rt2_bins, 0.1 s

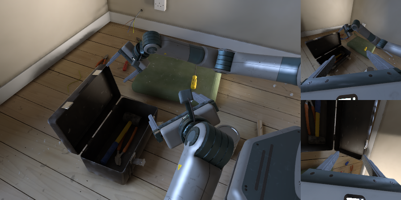R 890 -179 319, 66 5 -75, 75 6 66, 96. L 501 98 517, 53 -68 -50, -63 -71 31, 128. Camera 337 553 1023, 33 -63 -70, -89 -45 -1

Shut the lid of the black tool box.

0 140 130 122 128 128 128 64 128 128 128 128 128 128 0
